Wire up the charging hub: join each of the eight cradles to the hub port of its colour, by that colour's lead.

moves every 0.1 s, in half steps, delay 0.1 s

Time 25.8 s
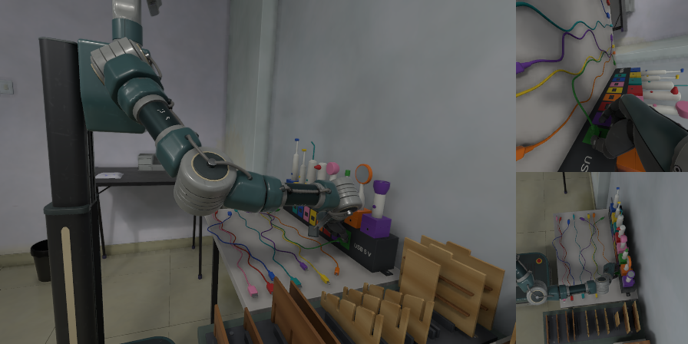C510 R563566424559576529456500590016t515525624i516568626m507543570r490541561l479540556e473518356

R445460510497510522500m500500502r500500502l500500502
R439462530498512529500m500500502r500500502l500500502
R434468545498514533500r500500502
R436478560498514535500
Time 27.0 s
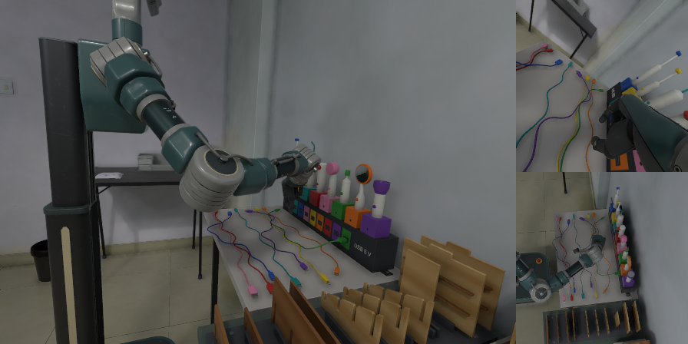C510 R528557456507599516488485598016t515525624i515568626m507543574r490540566l478539559e477518363

R450500575498514533500
R450500575498516533500
R450500575498516533500
R450502575498514533500
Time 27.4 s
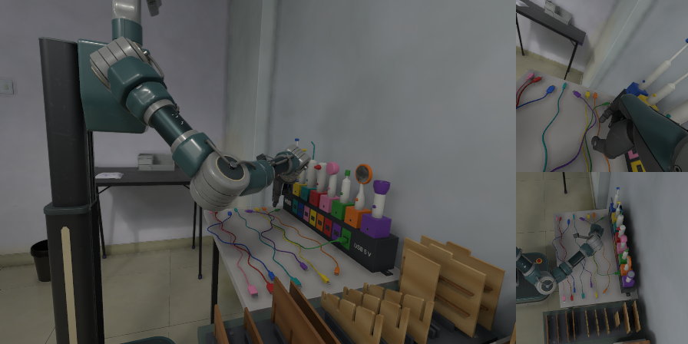C510 R515557474481597515504486599016t515525624i515568626m507543574r490540566l478539559e479522377

R450504575498514533500
R450508575498514533500
R453516573498514533500
R456532570499514531500
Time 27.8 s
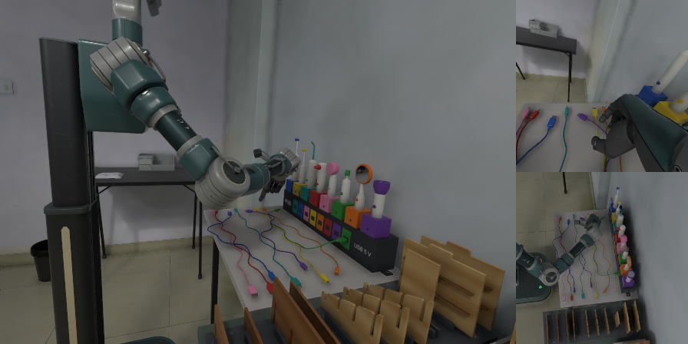C510 R504558490458589517518490598016t515525624i515568626m507543574r490540566l478539559e478526390

R463546562497514530500
R475554547498514529500
R489554530499512523500
R496544513500506513500
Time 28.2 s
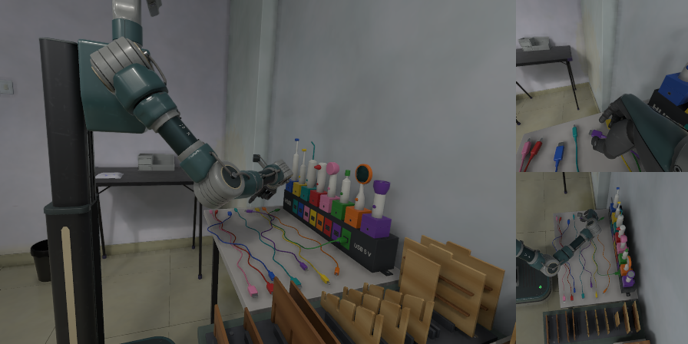C510 R497567501442579520528496596016t515525624i515568626m507543574r490540566l478539559e475529399

R498530506
R499514502
R498504501
hold
